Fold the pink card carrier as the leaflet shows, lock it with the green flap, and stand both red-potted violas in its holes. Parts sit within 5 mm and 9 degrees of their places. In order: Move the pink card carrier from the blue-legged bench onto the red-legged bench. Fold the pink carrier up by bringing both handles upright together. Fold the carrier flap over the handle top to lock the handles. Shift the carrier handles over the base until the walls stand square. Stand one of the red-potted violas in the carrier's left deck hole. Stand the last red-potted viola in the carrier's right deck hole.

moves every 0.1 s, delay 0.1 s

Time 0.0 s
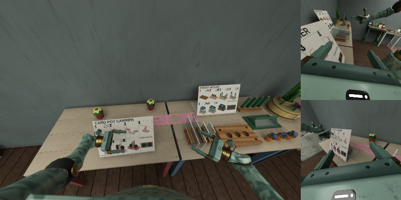C545 R566649320419510557557498582110e599606228 L462661322599509507506503400110e424605269 E502545

hold
R499498501500502501500 L500500499502500502500
R498495502499506503500 L499501499504501505500
R495491503499511505500 L498502498508502508500
R493488505498515506500 L497503497511503511500
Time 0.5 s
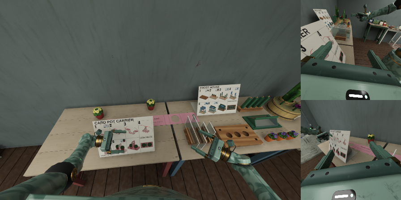C545 R566648321422508562562500579110e598607227 L461661322599514506505508400110e424607266 E502545

R493486506498517507500 L496505497513503514500
R493486506498518508500 L496505498514503515500
R493486506498519508500 L496504498514503514500
R494486506498519509500 L496504498513503514500
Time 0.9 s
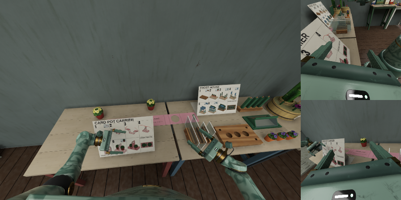C545 R563643324438503579579509561110e589610217 L460663321594532506497527404110e425610257 E502545

R494486506499518508500 L495504498513504514500
R494487506498518508500 L494505498514504514500
R495487507497518508500 L490506498514503514500
R495488508497518508500 L486507498514502513500
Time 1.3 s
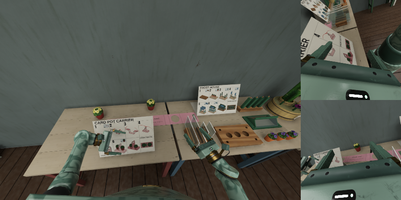C545 R560637326461500592590521538110e575612209 L458665320586549509485543411110e425613250 E502545

R497491514495517505500 L481508498515503513500
R500496522490515502500 L477509498516503512500e501502485
R505501527489507498500 L473510497516503511500e500502486
R510508527489498494500 L471511497515502510500
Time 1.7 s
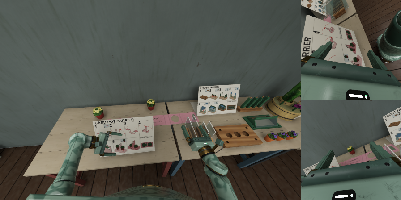C545 R560634334483508598595529514110e568613209 L449669319577561519472558423110e426614243 E502545

R514515524488491492500 L467512497515502510500
R516519521488488490500 L461514496516503510500
R516520519489486490460 L455515496517503509500
R514519518490485490500 L451516495518503508500
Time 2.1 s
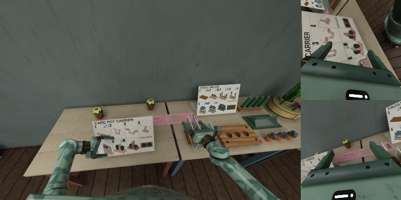C545 R564640344473525593595520523109e601604227 L434674317569566530461569439110e422614238 E502545

R514518517491484490500 L450516495518502508500
R515517516491484490500 L450516495518502509500
R515517516491484491500 L455514496516503508500
R515517516491485491500 L465512497513502507500
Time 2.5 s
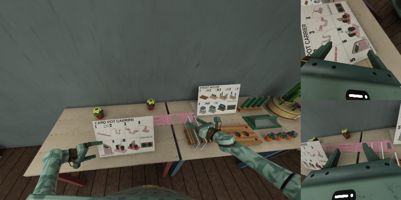C545 R570647351458541581590511542070e615592245 L413681315563564545450577460110e417612238 E502545

R514517516491484490500 L477508499509501505500
R515517516491484490500 L489503499
R514515514492486491500
R511512511493489493500
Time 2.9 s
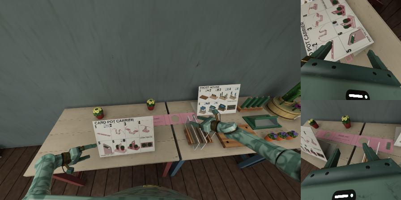C545 R576655358448556564580506560070e615585260 L405683315560562551446578469110e413610241 E502545

R506507507495493495500
R502503503
L500500499
R500500499500500500500
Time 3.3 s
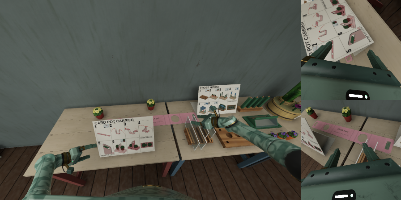C545 R579657360446563556575505566070e611583269 L405684314560562551446578469110e413610241 E502545

hold
hold
B501503500
B504512498
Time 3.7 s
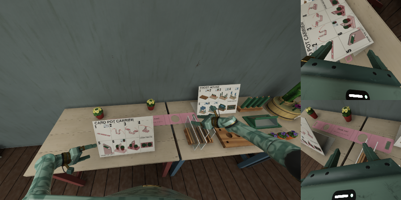C545 R579657360446563556575505566070e611583269 L405684314560562551446578469110e413611241 E502545

B509525495
B514538493
B518549491
B520555490
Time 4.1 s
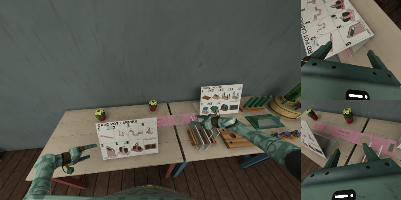C545 R578657361446562556575505566070e612583269 L405683315560562551445578469110e414611240 E502545

B521557490
B520554491
B518548492
B514538493
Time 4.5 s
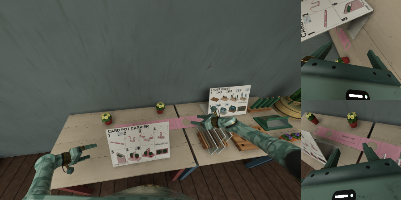C545 R579657360446563556575505566070e614583268 L406684314560562551446578469110e416610240 E502545

B509525495
B504511498
hold
hold
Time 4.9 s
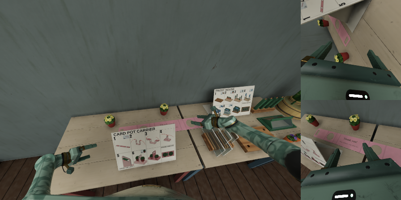C545 R579657360446563556575505566070e612583268 L406684314560562550446578469110e414610241 E502545

hold
hold
hold
hold
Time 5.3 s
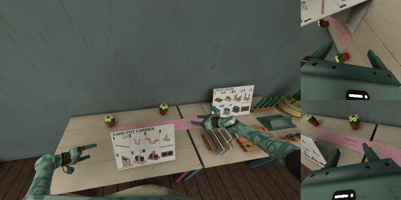C545 R579657360446563556575505566070e611583269 L406684314560562551446578469110e413611241 E502545

hold
hold
hold
hold
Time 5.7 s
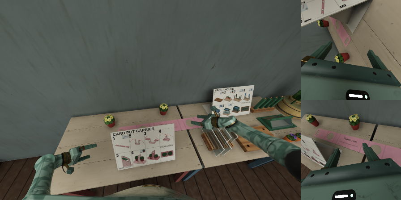C545 R579657360446563556575505566070e611583269 L405683314560562551446578469110e412611241 E502545

hold
hold
hold
Re504501499 L500499500e501505496
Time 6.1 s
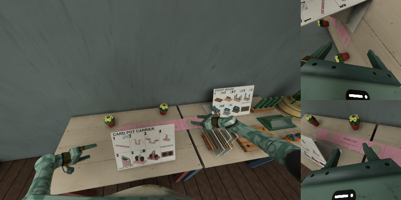C545 R579657360446563556575505566070e611583269 L405684314560562551446578469110e413611241 E502545

Le501508494
hold
Re506502498 Le500508494
R500499499e507503498 Le500511492
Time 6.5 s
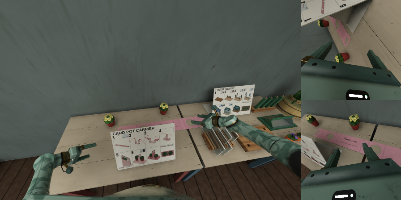C545 R579655360446563556575505566070e612582268 L405681315560562551446578469110e413611239 E502545

Re508504498 Le500513491
Re508503498 Le500511492
Re507504499 Le500512492
Re508504499 L500499500e500513492
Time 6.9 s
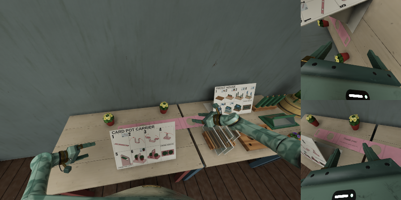C545 R579650360446563556575505566070e615578267 L405677314560562550446578469110e413610236 E502545

Re508504499 Le500514491
Re509505499 Le499515491
Re509505498 L500499500e498516491
Re509505498 Le498517491
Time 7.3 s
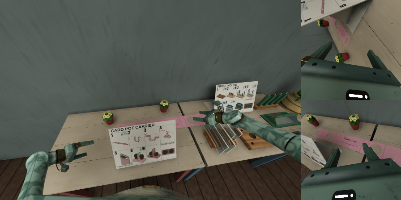C545 R579644360446563556575505566070e619574267 L405670314560562551445578469110e413610232 E502545

Re509506499 Le497517492
Re509506499 Le496517491
Re509506498 Le496518492
Re509507498 Le496518492
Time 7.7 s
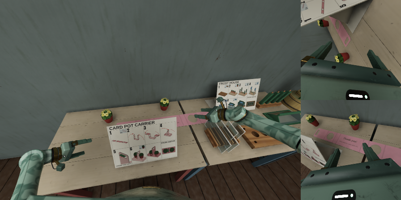C545 R579636359446562557575505566070e623568265 L405662313560562551445578469110e411609228 E502545

Re508507498 L500499499e495518492
Re508507498 Le494518493
R500499499e508508498 Le493518493
Re507509498 Le493518494
